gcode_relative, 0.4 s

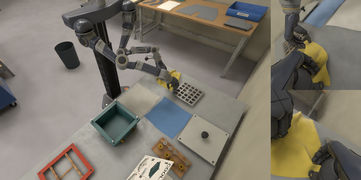R 620 116 15, 0 0 -100, 30 95 0, 22, tips 15 27 125, 21 63 125, 4 64 125, -13 63 122, -28 65 109. L 466 160 15, 0 -1 -100, -95 31 0, 24, tips 15 -24 125, 21 -63 125, 4 -63 125, -13 -62 122, -28 -65 109. Base. Camera 976 -631 916, -47 44 -76, 73 68 -5

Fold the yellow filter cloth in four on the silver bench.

T1 G91 G1 X-0.5 Y0.3 Z0.8 A0.0 B0.0 C0.0 S5.3
T1 M100 (thumb) -0.3 6.6 0.0
T1 M100 (index) 0.0 -6.1 0.1
T1 M100 (middle) 0.0 -5.9 0.1
T1 M100 (ring) 0.0 -7.2 0.1
T1 M100 (little) -0.2 -6.3 0.0
T2 G91 G1 X0.3 Y-0.3 Z0.3 A0.0 B0.0 C0.0 S7.0
T2 M100 (thumb) -0.1 -5.1 0.2
T2 M100 (index) 0.0 6.1 0.0
T2 M100 (middle) 0.0 6.1 0.1
T2 M100 (ring) 0.0 7.5 -0.2
T2 M100 (little) 0.8 8.0 0.0
